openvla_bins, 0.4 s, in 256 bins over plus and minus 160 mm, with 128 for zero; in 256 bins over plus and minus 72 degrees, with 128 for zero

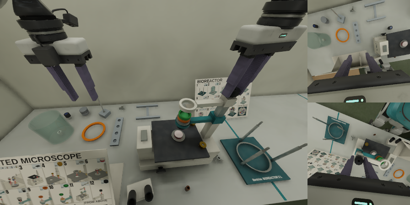R 250 -36 322, 0 74 67, -96 19 -21, 38. L -233 -21 344, -1 74 67, 100 -1 3, 55. Base. Head 2 42. Camera 1364, 0 -74 -67

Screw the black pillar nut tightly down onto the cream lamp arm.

128 128 128 128 164 160 44 128 128 128 128 128 128 110 128 128 128 128 128
